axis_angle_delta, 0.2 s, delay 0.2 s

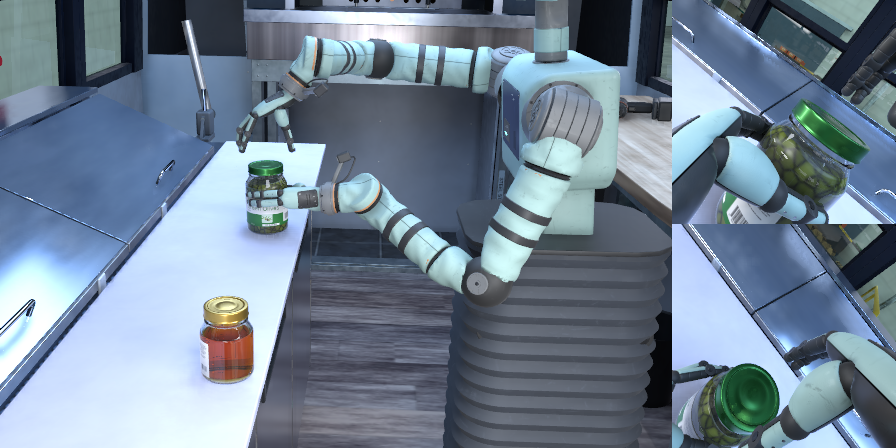R 576 37 1083, 1 3 -100, 98 21 2, 81, tips 12 -9 103, 18 89 104, 4 89 105. L 570 49 994, 72 -67 -14, -68 -73 0, 77, tips 14 3 105, 17 -87 105, 3 -85 107. Camera 377 1508 1434, 4 -94 -33, -100 -5 2

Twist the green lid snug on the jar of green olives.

right position: 1.8 -8.8 3.7; rotation: 0.84 0.01 -0.55 24.0; thumb: 0.0 0.0 0.0; index: 0.0 0.1 0.0; middle: 0.0 0.0 0.0
left position: 1.1 0.9 0.9; rotation: 0.06 0.45 -0.89 0.5; gripper: 6.2; thumb: 0.0 -3.3 0.0; index: 0.0 1.3 0.3; middle: 0.1 1.9 -0.1
